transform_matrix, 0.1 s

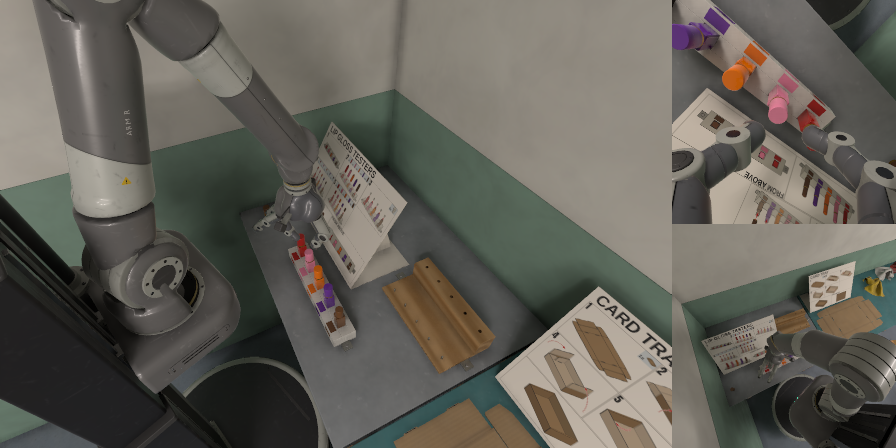R 400 16 161, 2 4 -100, -33 94 3, 33, tips 0 -29 176, 30 125 157, 0 27 178, -30 125 157. Base. Camera 47 -483 831, 47 51 -72, 71 -70 -3
matrix: -0.945 -0.327 0.019 0.400 -0.326 0.945 0.037 0.016 -0.030 0.029 -0.999 0.161; gripper: 0.033; thumb: 0.000 -0.029 0.176; index: 0.030 0.125 0.157; middle: 0.000 0.027 0.178; ring: -0.030 0.125 0.157
base: 0.000 0.000 0.000

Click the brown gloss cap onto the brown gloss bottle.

matrix: -0.874 -0.486 0.022 0.415 -0.484 0.873 0.057 0.074 -0.047 0.039 -0.998 0.159
